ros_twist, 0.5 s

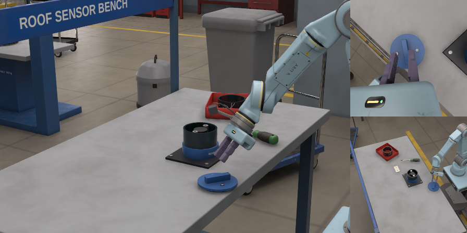R 457 146 85, 40 52 -76, 80 -61 0, 24. Camera -229 1456 681, 51 -80 -31, -85 -53 -1

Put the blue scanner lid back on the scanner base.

twist: {linear: {x: 0.002, y: 0.008, z: -0.018}, angular: {x: 0.00, y: 0.00, z: 0.00}}
gripper: {position: 0.025}
